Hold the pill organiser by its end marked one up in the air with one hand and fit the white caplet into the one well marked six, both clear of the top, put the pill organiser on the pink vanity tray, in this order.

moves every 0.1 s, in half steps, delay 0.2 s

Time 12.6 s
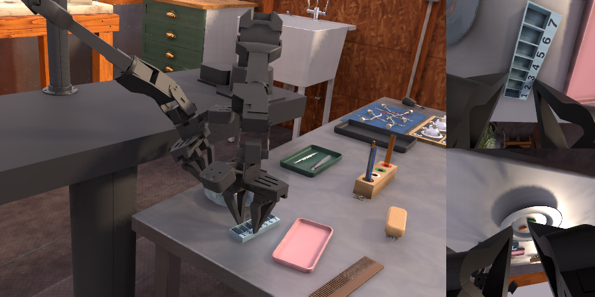C523 R503615472550586487523501597021 L522622440506600494571492430034

L548434514488426502500
L544448514488424502500
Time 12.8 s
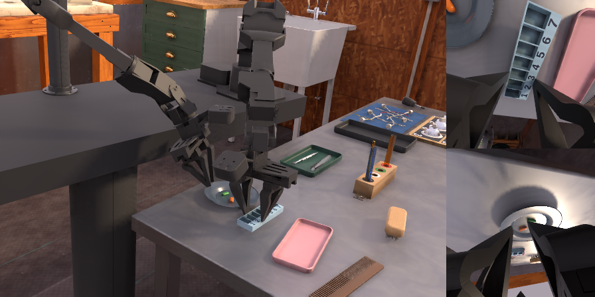C523 R503615472550586487523501597021 L526616441507600494581491443034

L543452512488424502500
L543452512488424502500
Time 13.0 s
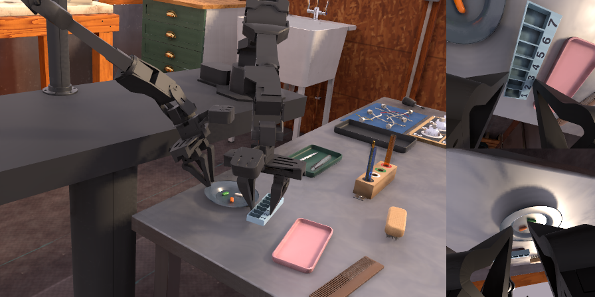C523 R503615472550586487523501597021 L529615444508600495592491461034

L545454513488424502500
L545454513488424502500
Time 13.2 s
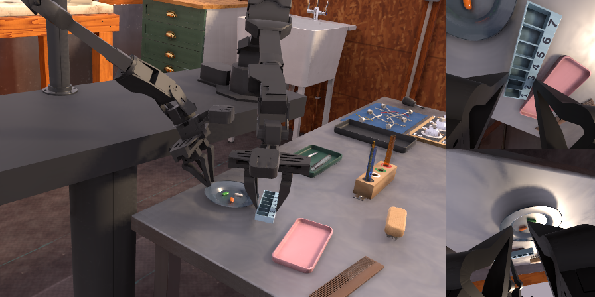C523 R503615472550586487523501597021 L532615446508600496598491482034

L544454514487424500500
L542454514487424500500
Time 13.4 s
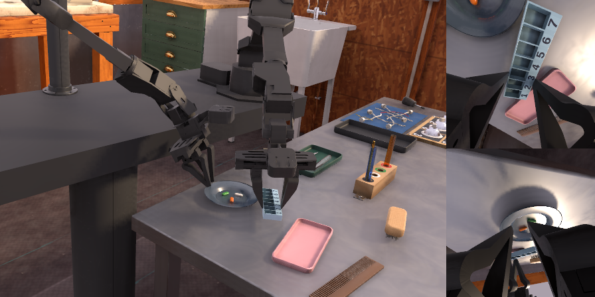C523 R503615472550586487523501597021 L534615449509600497600491503034

L539456513487424500500
L540456515489424500500
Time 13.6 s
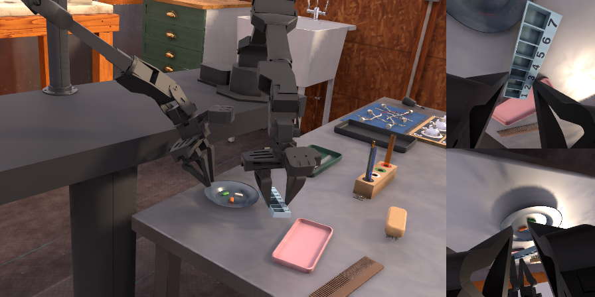C523 R503615472550586487523501597021 L538615451509600498596492525034

L542458514489424500500
L544458514489424500500
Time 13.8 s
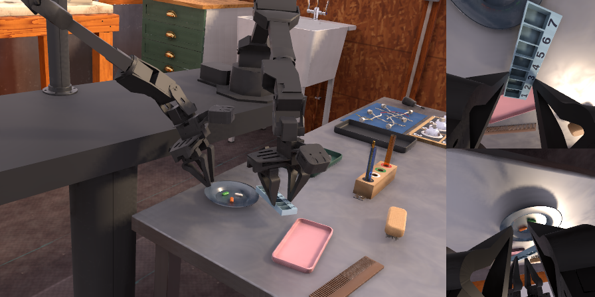C523 R503615472550586487523501597021 L540615453509600499589492545034

R509482507 L544460514489424500500
R521478505 L544460514489422500500
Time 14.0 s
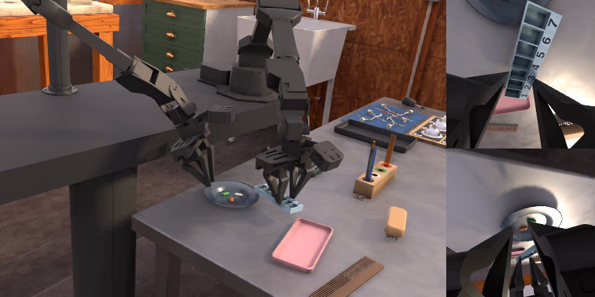C523 R503615472550586487523501597021 L542615455510600501580492559034

R537476503502500495500 L542460514489422498500
R555472503 L540462515489422498500
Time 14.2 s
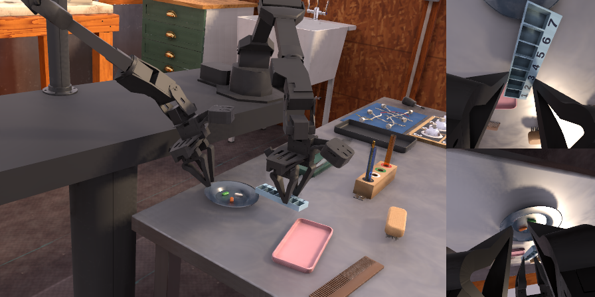C523 R503615472550586487524501597021 L545615458509600503562492578034

R565472503504500492500 L538462516489424498500
R571474501 L540464515489426500500
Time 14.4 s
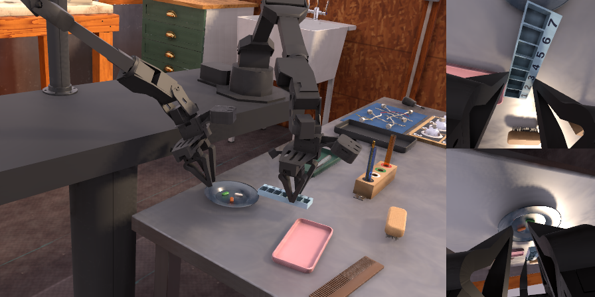C523 R505615472549586487523502597021 L548615460509599504543492590034

R572474503504500492500 L539472513489430500500
R568474505504500492500 L534500511493442498500
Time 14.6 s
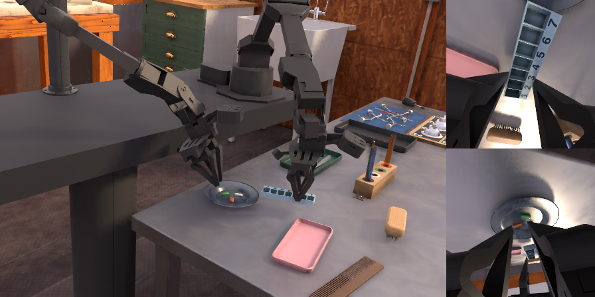C523 R509615473550586487523501597021 L551615463509599505523493597034

R562474505 L527528509496456500500
R553474504504500492500 L518538502497474499500
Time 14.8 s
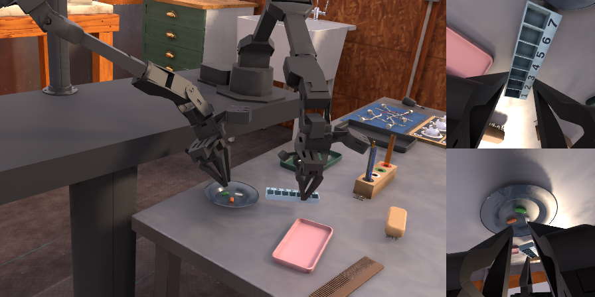C523 R513615473550585488522501598021 L553615465508599507503493600034

R542472504 L511542502
R533472503 L508524499
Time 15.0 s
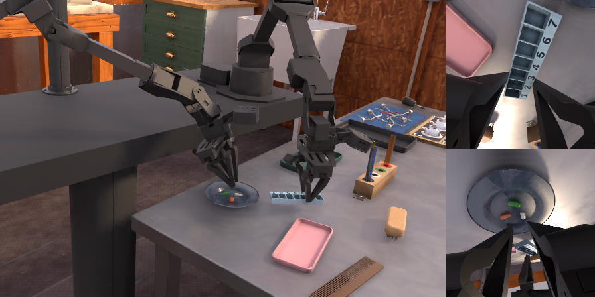C523 R517615473551585488522501598021 L555617465507600506492494600034

hold
hold
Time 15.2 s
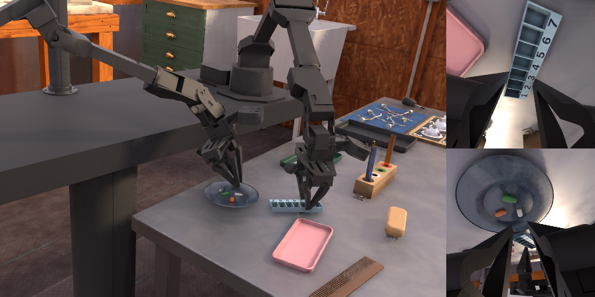C523 R519615473551585488522500598021 L555621466507599508489493599034

hold
L503478486493500498500
